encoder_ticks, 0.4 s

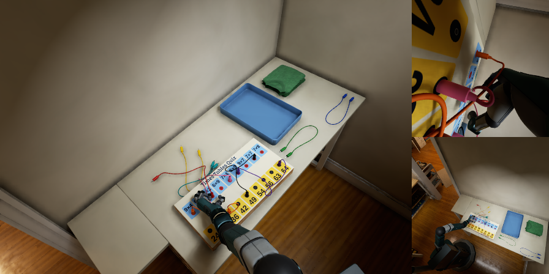R joints 92 23 128 -40 -68, 13 -580 85, -58 -64 -50, 71 -70 7, 39, tips 15 10 115, 15 85 116, 7 43 74. Torso joints 486. Base. Camera 185 -127 1098, -23 -57 -79, -88 46 -8
3096,2312,3502,1592,1275,39,15,10,115,15,85,116,7,43,74,486,0,0,2048

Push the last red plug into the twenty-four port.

3087,2268,3520,1616,1276,40,15,9,115,15,85,117,7,43,74,486,0,0,2048
